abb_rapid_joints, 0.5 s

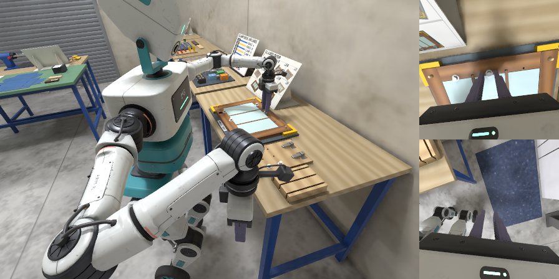R joints 76 77 -60 118 -86 106 41, 370 -365 135, 0 0 -100, 0 -100 0, 24. L joints 82 69 -83 84 -93 89 41, 473 464 45, 0 0 -100, 44 -90 0, 30. Torso joints 335. Base. Camera 379 -660 629, -18 79 -58, 98 17 -7
T_ROB_R: MoveAbsJ [75.8,76.6,-60.1,117.8,-85.7,105.6,41.1], vmax, fine, tool0;
T_ROB_R: g_MoveTo 24.2;
T_ROB_L: MoveAbsJ [82.3,69.0,-83.3,84.2,-92.5,89.4,40.9], vmax, fine, tool0;
T_ROB_L: g_MoveTo 29.5;
Set_torso [334.9];
Set_base [0.0,0.0,0.0];

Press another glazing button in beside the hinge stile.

T_ROB_L: MoveAbsJ [84.1,64.1,-81.2,93.6,-92.1,93.8,55.0], vmax, fine, tool0;
Set_base [-0.1,0.0,0.0];
